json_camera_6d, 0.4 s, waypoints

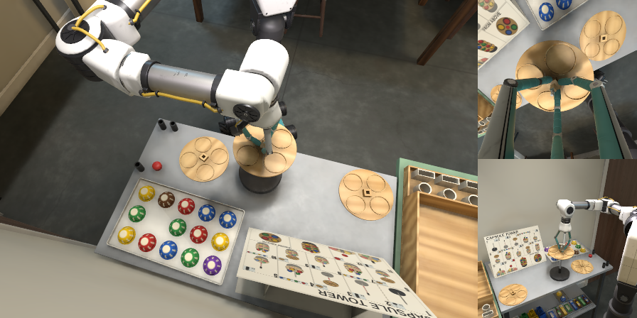R 65 -42 742, 7 41 91, -23 -88 42, 17, tips 0 -19 199, 7 4 197, -15 9 199. Base. Camera 879, -1 -41 -91
{"arm": {"position": [0.065, -0.042, 0.742], "rotation": [-0.971, 0.238, -0.035, -0.231, -0.879, 0.418], "gripper": 0.017, "thumb": [0.000, -0.019, 0.199], "index": [0.007, 0.004, 0.197], "middle": [-0.015, 0.009, 0.199]}, "base": [0.000, 0.000, 0.000]}

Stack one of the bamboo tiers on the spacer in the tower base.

{"arm": {"position": [0.065, -0.011, 0.811], "rotation": [-0.942, 0.316, 0.114, -0.217, -0.832, 0.510], "gripper": 0.002, "thumb": [-0.001, -0.007, 0.195], "index": [0.004, 0.001, 0.196], "middle": [-0.001, -0.008, 0.192]}, "base": [0.000, 0.000, 0.000]}
